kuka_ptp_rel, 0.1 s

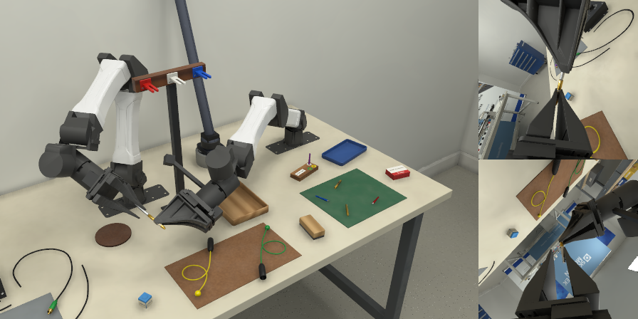R joints -50 -18 130 36 27 -14, 325 -385 161, 84 39 -38, -9 78 61, 20. L joints 57 64 42 5 68 109, 366 -356 151, 16 -93 -33, -50 21 -84, 6. Camera 1185 -688 824, -71 48 -51, 56 83 -1

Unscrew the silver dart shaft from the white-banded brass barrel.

R: PTP_REL {A1 -1.15, A2 1.28, A3 0.25, A4 -0.37, A5 -0.32, A6 10.38}
R: GRIP(20.3)
L: GRIP(0.0)
